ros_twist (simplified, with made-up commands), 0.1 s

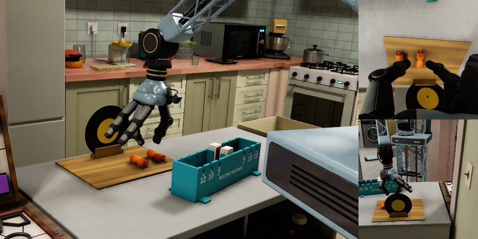R 843 164 100, -1 7 -100, -35 94 7, 38, tips 0 -32 175, 30 122 159, 0 29 178, -30 124 157. Camera -338 605 486, 88 -40 -25, -40 -92 7

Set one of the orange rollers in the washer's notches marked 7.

twist: {linear: {x: 0.033, y: 0.038, z: -0.052}, angular: {x: 0.00, y: 0.00, z: 0.00}}
gripper: {position: 0.038}
thumb: {thumb_x: 0.000, thumb_y: 0.000, thumb_z: 0.000}
index: {index_x: 0.000, index_y: 0.000, index_z: 0.000}
middle: {middle_x: 0.000, middle_y: 0.000, middle_z: 0.000}
ring: {ring_x: 0.000, ring_y: 0.000, ring_z: 0.000}
